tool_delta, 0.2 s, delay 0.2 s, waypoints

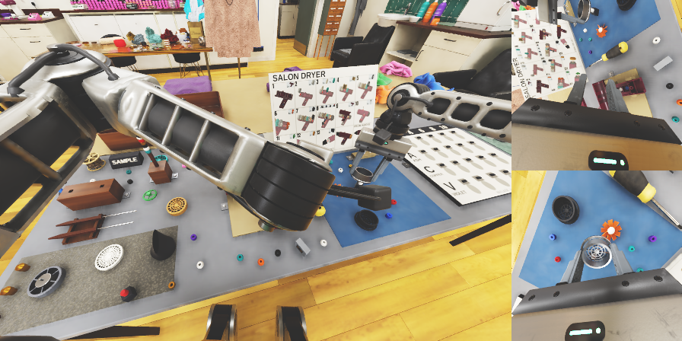R 317 372 338, -13 97 -22, -85 0 52, 48. L 104 265 218, 37 71 60, -37 71 -60, 36. Base. Head 1 47. Camera 455, 0 73 68, 100 0 0

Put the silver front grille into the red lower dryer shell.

R594564489499533500492 L500500500500500500500 B500500500
